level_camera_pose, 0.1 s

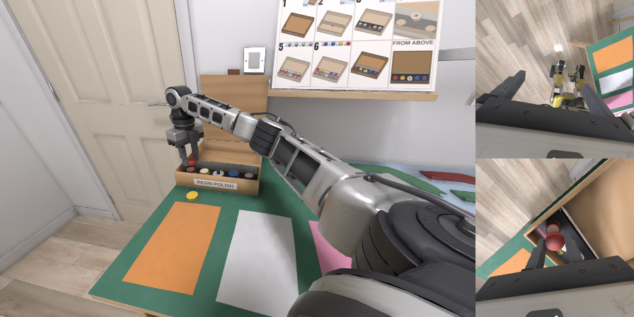R -167 285 485, 0 100 0, 59 0 81, 35. L -367 -7 -32, 0 100 0, 74 0 67, 110. Base. Head -42 30. Camera 371, 0 50 87, 100 0 0
R458571371500600500559500581035 L408498242500600500574500567110 B500500500 E500500

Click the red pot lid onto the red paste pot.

R456571372500600500558500581029
